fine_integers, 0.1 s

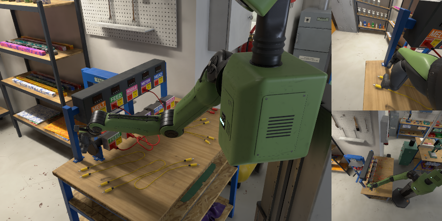R 606 -470 147, 31 11 -94, 33 -94 0, 10, tips 17 29 106, 17 65 108, 6 43 74, -10 40 66. Base. Camera 331 551 855, -9 -88 -47, -99 12 -3
60570,-46964,14691,-30026,-5082,-5134,1036,1743,2890,10623,1748,6508,10794,639,4342,7422,-1000,4020,6583,0,0,0

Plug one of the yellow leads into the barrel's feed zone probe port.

60574,-46989,14471,-30035,-5079,-5126,1023,1736,2909,10621,1713,6564,10809,637,4342,7431,-998,4019,6531,2,0,-1
